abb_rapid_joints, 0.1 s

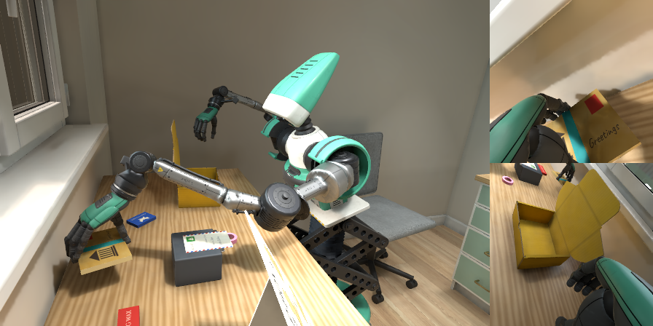R joints 87 112 -42 120 127 -74 -25, 405 -369 180, -1 0 -100, 77 64 -1, 47, tips 15 16 124, 21 78 125, 4 78 126, -12 78 122, -27 80 110. L joints 98 29 -50 58 42 -80 32, 775 277 82, -1 0 -100, -97 -25 1, 96, tips 16 8 124, 21 -105 124, 3 -104 125, -13 -103 122, -28 -100 105. Torso joints 95. Base. Camera 654 950 495, -29 -90 -31, -95 30 5
T_ROB_R: MoveAbsJ [86.8,112.4,-42.2,120.0,126.8,-74.5,-24.6], vmax, fine, tool0;
T_ROB_R: g_MoveTo 46.6;
T_ROB_R: Set_thumb [14.8,16.0,124.1];
T_ROB_R: Set_index [21.1,77.5,125.5];
T_ROB_R: Set_middle [3.7,77.9,125.5];
T_ROB_R: Set_ring [-12.3,78.4,121.7];
T_ROB_R: Set_little [-27.1,80.0,109.7];
T_ROB_L: MoveAbsJ [97.9,29.4,-50.3,57.8,42.0,-80.3,31.6], vmax, fine, tool0;
T_ROB_L: g_MoveTo 96.0;
T_ROB_L: Set_thumb [16.0,8.3,124.2];
T_ROB_L: Set_index [20.6,-105.1,124.4];
T_ROB_L: Set_middle [3.5,-104.2,125.0];
T_ROB_L: Set_ring [-12.8,-103.4,121.7];
T_ROB_L: Set_little [-28.4,-100.0,104.6];
Set_torso [95.2];
Set_base [0.0,0.0,0.0];

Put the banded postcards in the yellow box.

T_ROB_R: MoveAbsJ [86.8,112.5,-42.3,120.1,126.8,-74.3,-24.7], vmax, fine, tool0;
T_ROB_R: g_MoveTo 46.3;
T_ROB_R: Set_thumb [14.9,15.9,124.1];
T_ROB_R: Set_index [21.0,77.3,125.5];
T_ROB_R: Set_little [-27.1,80.2,109.7];
T_ROB_L: MoveAbsJ [102.0,29.2,-49.5,59.5,43.0,-86.0,31.3], vmax, fine, tool0;
T_ROB_L: g_MoveTo 82.9;
T_ROB_L: Set_thumb [16.5,-30.3,126.8];
T_ROB_L: Set_index [20.0,-81.6,128.9];
T_ROB_L: Set_middle [3.8,-95.8,126.0];
T_ROB_L: Set_ring [-12.4,-96.3,122.9];
T_ROB_L: Set_little [-28.3,-100.3,105.1];
